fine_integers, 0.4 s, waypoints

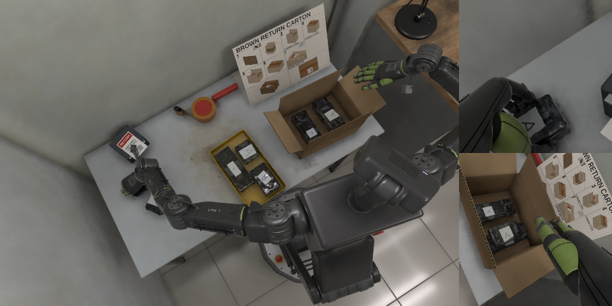R 365 -305 330, -20 -20 -96, 69 66 -29, 30, tips 55 104 74, 27 143 96, 5 153 101, -17 145 97, -40 123 85. L 423 696 19, 13 3 -99, 22 -97 0, 54, tips 16 -13 124, 21 -83 126, 4 -82 125, -13 -81 122, -28 -80 109. Base. Camera -25 319 1482, 29 -3 -96, -31 -95 -6
36527,-30488,32971,-11829,-27667,4103,2953,5527,10366,7439,2651,14326,9647,457,15312,10141,-1749,14457,9702,-3989,12256,8543,42314,69554,1873,-30998,-3526,-2033,5439,1587,-1322,12429,2106,-8291,12554,373,-8232,12535,-1261,-8127,12215,-2753,-8016,10937,0,0,0

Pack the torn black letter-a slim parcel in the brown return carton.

36527,-30479,32971,-11829,-27665,4107,2991,5522,10364,7443,2641,14313,9662,448,15315,10135,-1826,14501,9676,-3995,12329,8474,42328,69365,6484,-31001,-3462,-2026,3939,1736,-4996,11496,2006,-6188,12263,378,-7028,12338,-1253,-7587,12106,-2761,-7812,10936,7,7,0
